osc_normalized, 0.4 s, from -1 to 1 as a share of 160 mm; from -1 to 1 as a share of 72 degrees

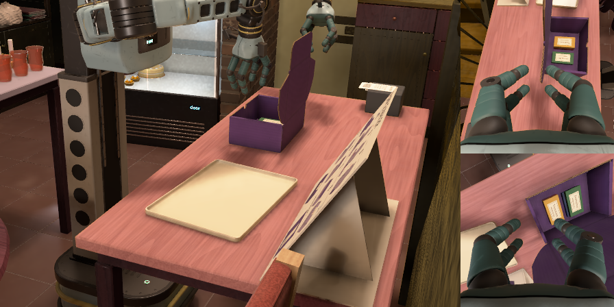R 456 -117 964, -5 18 -98, 38 91 15, 50, tips 19 -33 131, 19 33 131, -19 34 131, -19 -33 131. L 564 186 1018, 14 -64 -76, -99 -11 -9, 25, tips 19 21 131, 19 -21 131, -19 -21 131, -19 21 131. Base. Camera 923 -1469 1366, -33 86 -39, 93 37 3

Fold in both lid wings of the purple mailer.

[0.074, -0.276, 0.294, 0.191, 0.112, -0.435, 0.52, 0.000, 0.033, -0.006, 0.000, -0.045, -0.011, 0.000, -0.045, -0.012, 0.000, 0.045, -0.011, 0.000, -0.002, 0.000, 0.000, 0.000, 0.000, 0.54, 0.000, 0.000, 0.000, 0.000, 0.000, 0.000, 0.000, 0.000, 0.000, 0.000, 0.000, 0.000, 0.000, 0.000, 0.000]
